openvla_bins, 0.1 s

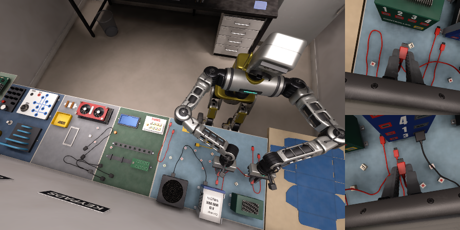R 262 323 892, -6 71 70, -97 -20 13, 14. L 429 347 844, -5 71 70, -97 -19 12, 14. Base. Camera 1935, -5 -34 -94

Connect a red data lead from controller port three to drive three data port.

129 140 136 128 128 128 0 124 139 135 127 128 129 0 128 128 128
